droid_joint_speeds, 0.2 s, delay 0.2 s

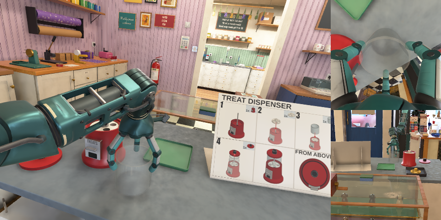R joints 41 25 76 26 -71 138, 484 -288 85, 0 0 -100, -100 0 0, 103, tips 0 -61 153, 51 29 152, -51 30 153. Torso joints 818. Base. Camera 49 -312 410, 93 -10 -35, -6 -99 12

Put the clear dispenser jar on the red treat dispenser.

[-0.02, 0.07, 0.49, -0.07, -0.49, 0.26, 0.40, 0.000, -0.028, 0.005, 0.029, 0.019, 0.015, -0.028, 0.019, 0.015, 0.000, 0.000, 0.000, 0.00]
